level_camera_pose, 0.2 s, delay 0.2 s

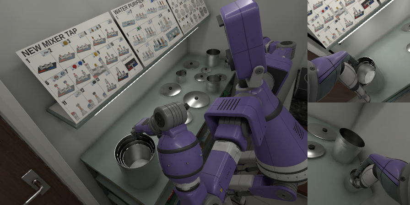R 525 796 1347, 1 100 5, -27 -5 96, 7, tips 15 35 125, 24 57 125, 7 57 126, -10 43 56. L -71 546 420, 0 100 0, 80 0 -60, 96, tips 15 12 123, 21 -106 124, 4 -106 125, -13 -107 122. Base. Camera 847, -8 65 75, 99 11 0
R631699587501600505473495596007t500500500i500500500m500500500r500500500 L482636355500600500580500440096t500500500i500500500m500500500r500500500 B500500500

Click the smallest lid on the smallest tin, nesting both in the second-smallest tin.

R631699587501600505473496596013t500496500i500504500m501502500r500499501
